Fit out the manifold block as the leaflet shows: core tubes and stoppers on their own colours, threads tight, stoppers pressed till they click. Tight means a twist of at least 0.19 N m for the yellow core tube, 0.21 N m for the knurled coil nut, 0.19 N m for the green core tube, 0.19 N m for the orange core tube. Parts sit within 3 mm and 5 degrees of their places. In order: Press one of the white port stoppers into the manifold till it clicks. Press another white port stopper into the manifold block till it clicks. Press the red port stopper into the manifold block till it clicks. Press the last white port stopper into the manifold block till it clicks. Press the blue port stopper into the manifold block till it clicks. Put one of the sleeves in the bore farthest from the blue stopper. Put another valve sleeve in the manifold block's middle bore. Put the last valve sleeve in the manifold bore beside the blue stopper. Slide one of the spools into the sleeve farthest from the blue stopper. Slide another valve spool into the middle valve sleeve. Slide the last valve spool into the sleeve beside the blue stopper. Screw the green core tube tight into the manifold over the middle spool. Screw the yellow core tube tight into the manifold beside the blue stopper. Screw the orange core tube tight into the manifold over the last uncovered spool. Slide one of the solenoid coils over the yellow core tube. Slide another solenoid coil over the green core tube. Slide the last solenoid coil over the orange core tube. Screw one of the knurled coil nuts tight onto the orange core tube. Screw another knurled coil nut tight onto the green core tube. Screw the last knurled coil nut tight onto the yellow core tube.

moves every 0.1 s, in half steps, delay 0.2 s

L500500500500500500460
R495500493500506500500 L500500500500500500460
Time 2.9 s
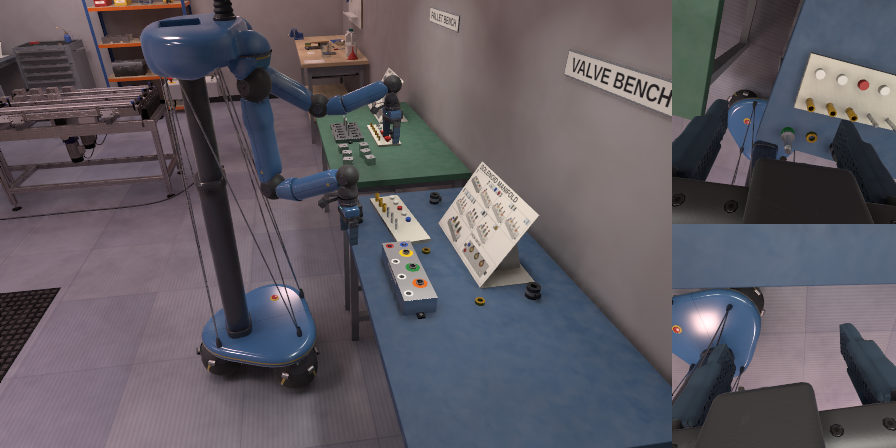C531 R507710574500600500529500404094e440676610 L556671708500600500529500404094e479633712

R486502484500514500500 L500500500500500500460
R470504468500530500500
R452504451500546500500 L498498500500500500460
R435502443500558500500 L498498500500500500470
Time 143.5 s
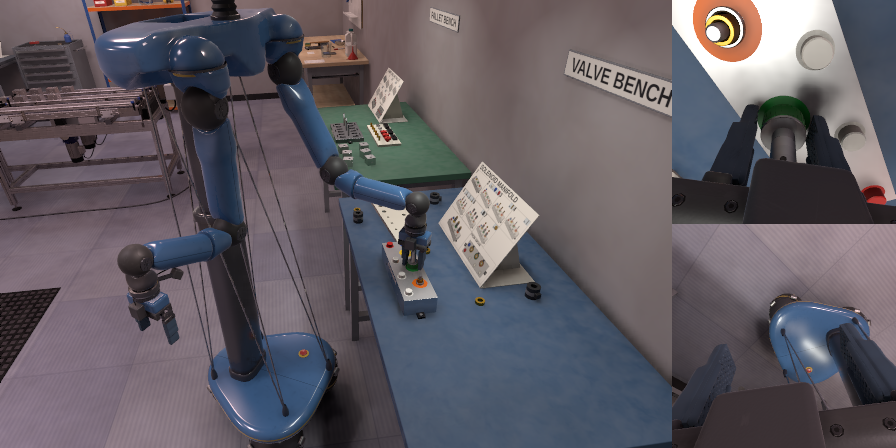C531 R383702453500600500412500547094e420666520 L560721544500600500409500541044e496654592

L500500500500392500500
L500498500500392500500
L500498502500392500500
L500500502500392500500
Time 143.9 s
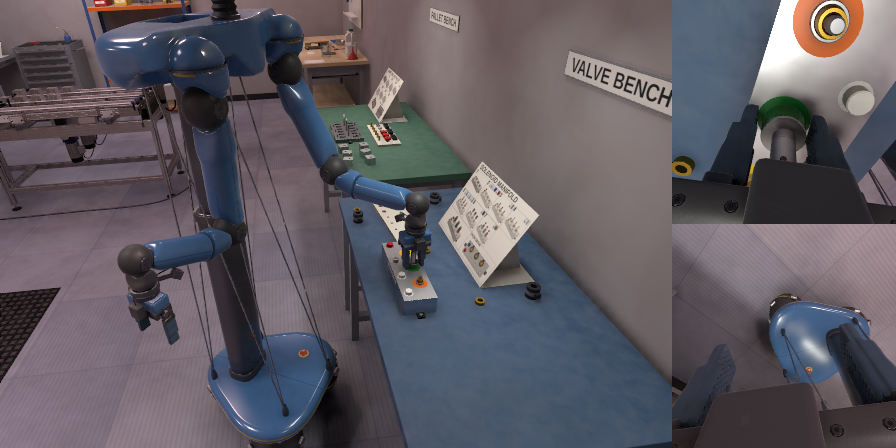C531 R383702453500600500412500547094e420666520 L560721544500600500408500460044e496654592

L500500500500392500500
L500500500500392500500
L500500500500392500500
L500500500500392500500
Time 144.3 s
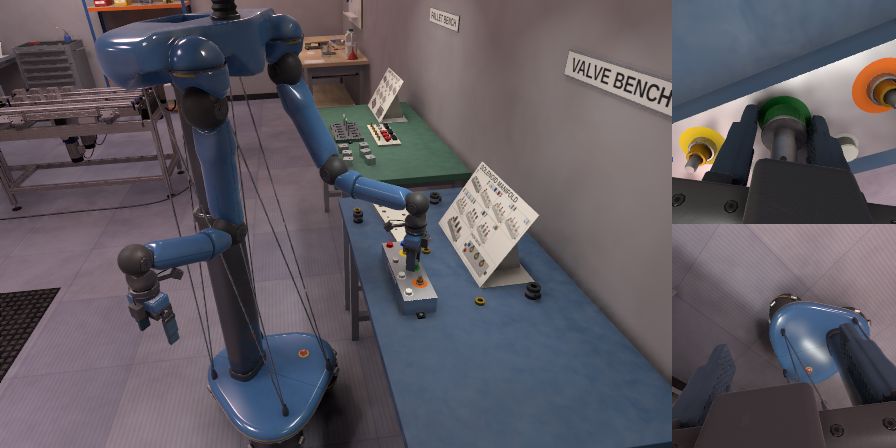C531 R383702453500600500412500547094e420666520 L560721545500600500467500405044e496654592

L500498500500392500500
L498498500500392500500
L500500500500396500500
L500500500500422500500
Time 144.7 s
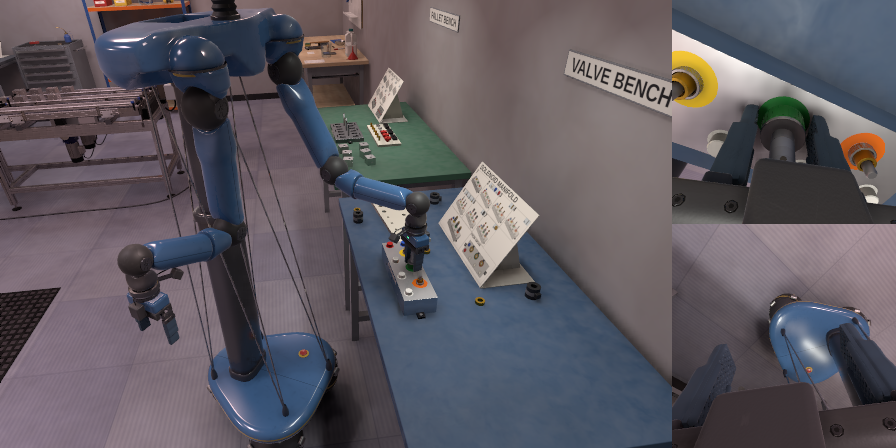C531 R383702453500600500412500547094e420666520 L560721545500600500548500412044e496654591

L500498500500452500500
L500500500500476500500
hold
hold
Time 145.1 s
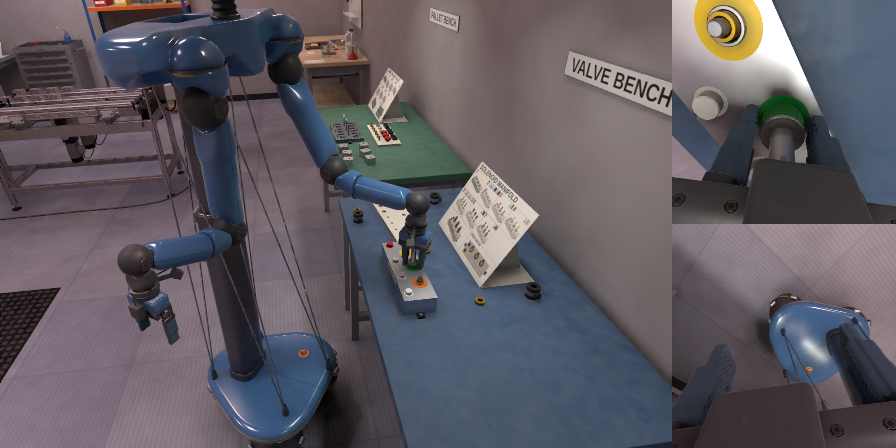C531 R383702453500600500412500547094e420666520 L560721544500600500589500454044e496654591

hold
L500498500500500500460
L498498500500500500460
L498500500500500500460
hold
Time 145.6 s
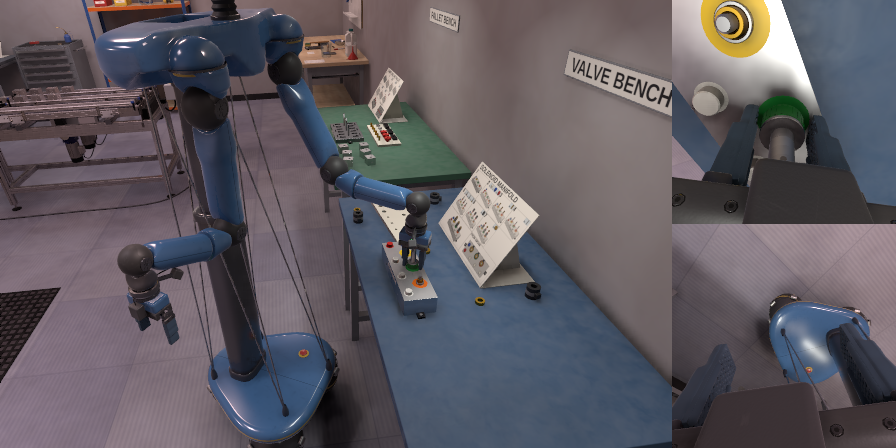C531 R383702453500600500412500547094e420666520 L560721544500600500590501457044e496654591

hold
L500498500498500500490
L500498500498524500490
L500498502500566498490
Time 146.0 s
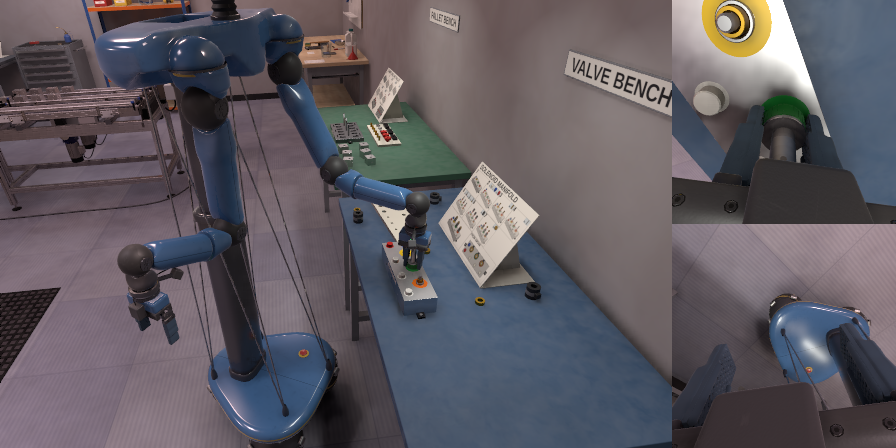C531 R383702453500600500412500547094e420666520 L559721544500600500590500457036e496654591

L500498502500592498500
L500498500500600500500
L500498500500602500500
L500498500500602500500
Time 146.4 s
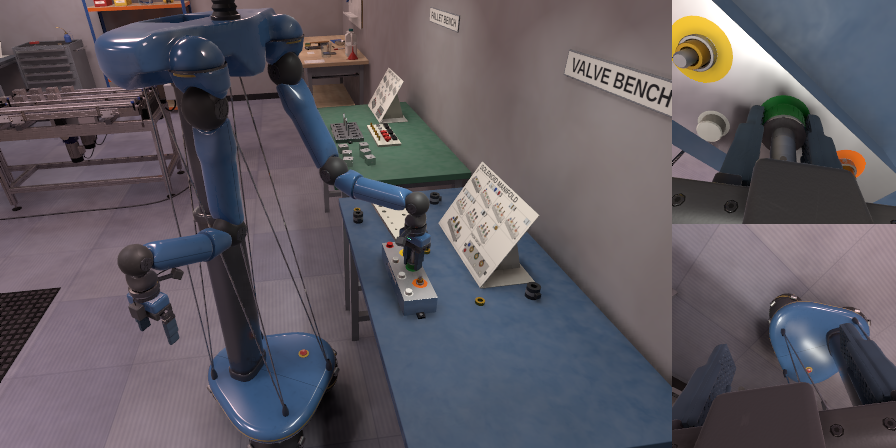C531 R383702452500600500412500547094e420666520 L559721544500600500557500418035e495654592

L502498500500602500500
L502498500500602500500
L502498500500602500500
L500498500500604500500
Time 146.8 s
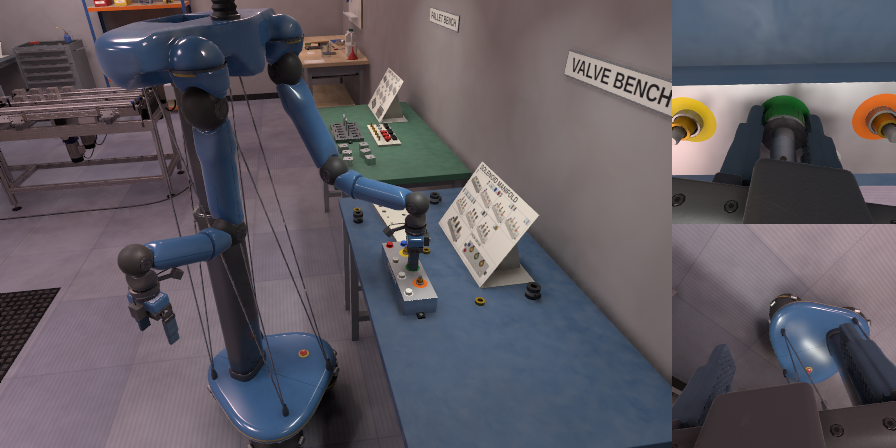C531 R383702453500600500412500547094e420666520 L559721545500600500483500402035e495654592

L500498500500604500500
L500498500500602500500
L500498500500602500500
L500498500500604500500
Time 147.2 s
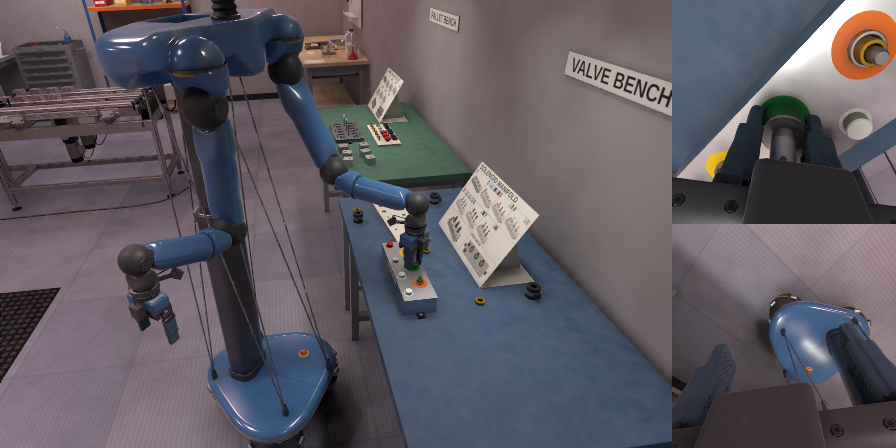C531 R384702453500600500412500547094e420666520 L559721545500600500418500443035e495654592

L500498500500604500500
L500498500500602500500
L500498500500602500500
L500498500500602500500
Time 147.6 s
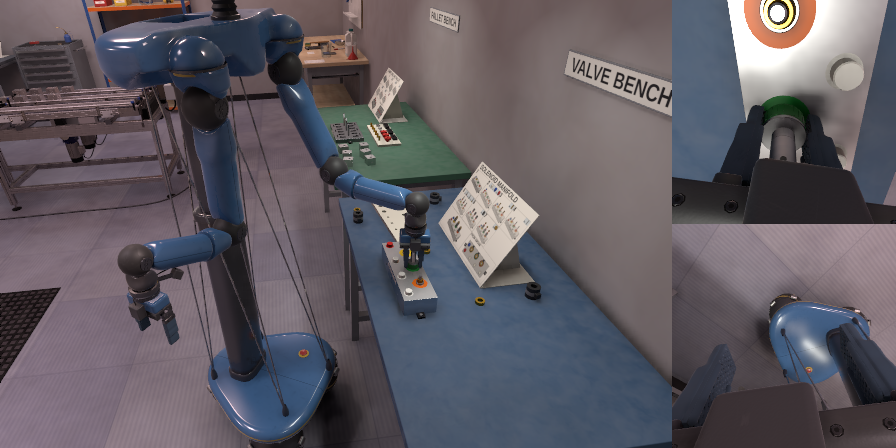C531 R384702453500600500412500547094e420666520 L560721545500600500402500518035e495654592

L500498500500602500500
L500498500500602500500
L500496500500602500500
L500496500500604500500
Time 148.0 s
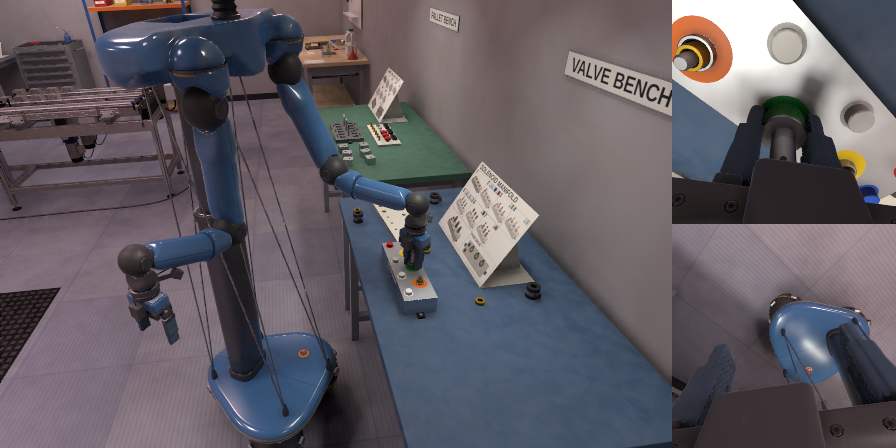C531 R384702453500600500412500547094e420666520 L560721545500600500443500582035e495654592

L500496500500604500500
L500496500500602500500
L500496500500578500500
L500496500500538500500
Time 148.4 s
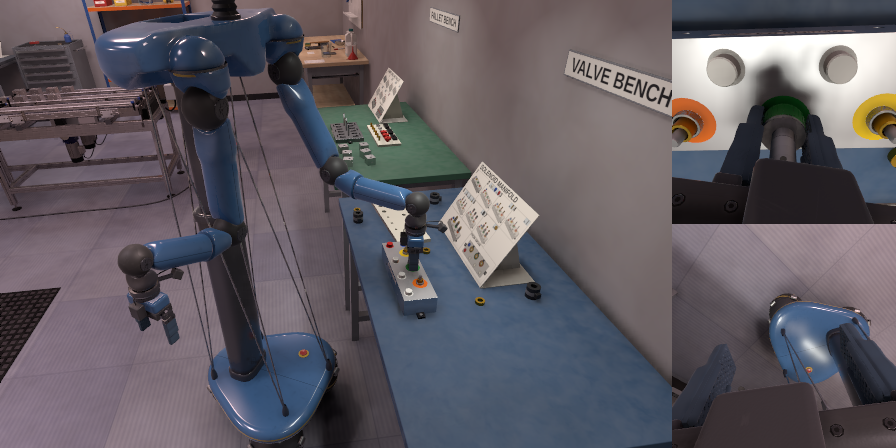C531 R384702452500600500412500547094e420666520 L560721544500600500518500598035e495654592

hold
hold
hold
hold
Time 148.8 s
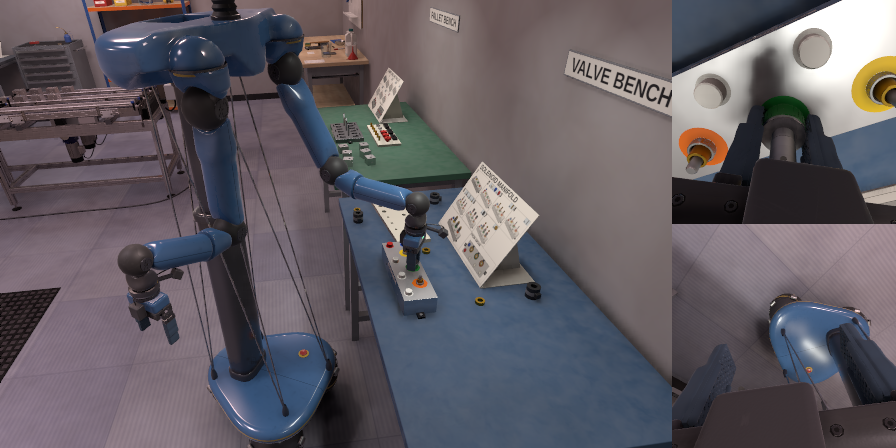C531 R384702452500600500412500547094e420666520 L560721544500600500543500590035e496654592

L500494500
L500492500
hold
hold
L500492500500500500514
L500492500500500500509
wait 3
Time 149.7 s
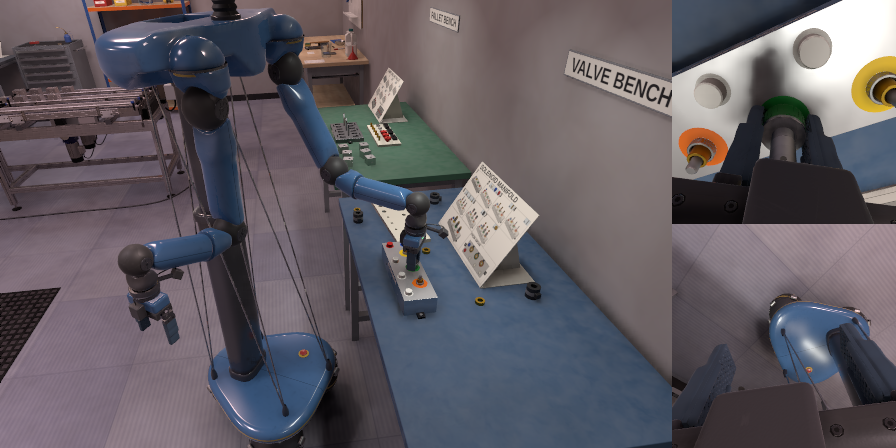C531 R384702452500600500412500547094e420666520 L560721544499600500543500590035e496654592

hold
L498502502500492500500
L498502502500454500500
L498502500500412500500
